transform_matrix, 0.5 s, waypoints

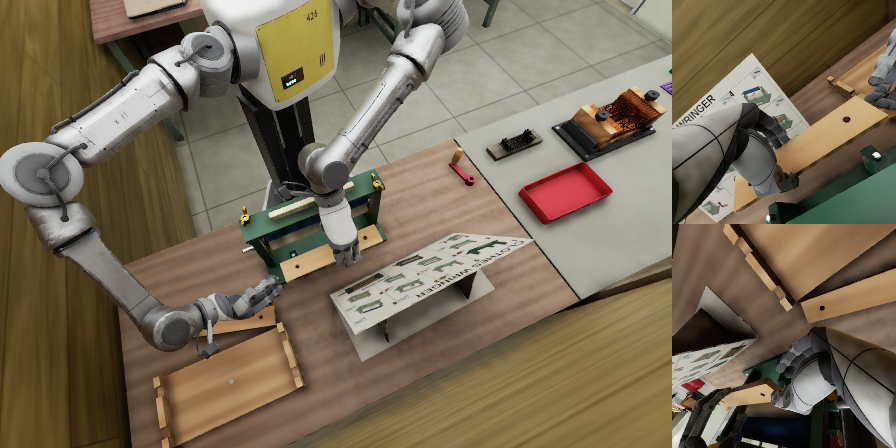R 505 -422 966, 5 100 0, 0 0 -100, 29, tips 15 28 134, 25 73 135, 6 73 135, -11 74 132. L 543 -253 977, 0 1 -100, -95 31 0, 45, tips 13 -18 134, 25 -79 135, 7 -79 135, -11 -79 131. Base. Camera 775 -413 1687, -36 26 -90, 65 75 -5
right matrix: 0.999 0.002 0.049 0.505 -0.049 -0.002 0.999 -0.422 0.002 -1.000 -0.002 0.966; gripper: 0.029; thumb: 0.015 0.028 0.134; index: 0.025 0.073 0.135; middle: 0.006 0.073 0.135; ring: -0.011 0.074 0.132
left matrix: -0.310 -0.951 0.001 0.543 -0.951 0.310 0.006 -0.253 -0.006 0.001 -1.000 0.977; gripper: 0.045; thumb: 0.013 -0.018 0.134; index: 0.025 -0.079 0.135; middle: 0.007 -0.079 0.135; ring: -0.011 -0.079 0.131
base: 0.000 0.000 0.000

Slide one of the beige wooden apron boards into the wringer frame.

right matrix: 0.999 -0.004 0.048 0.507 -0.048 0.007 0.999 -0.383 -0.004 -1.000 0.007 0.964; thumb: 0.014 0.028 0.134; index: 0.024 0.073 0.135
left matrix: -0.309 -0.951 0.000 0.543 -0.951 0.309 0.005 -0.253 -0.005 0.001 -1.000 0.978; gripper: 0.030; thumb: 0.016 -0.061 0.120; index: 0.022 -0.056 0.129; middle: 0.006 -0.064 0.129; ring: -0.011 -0.073 0.130
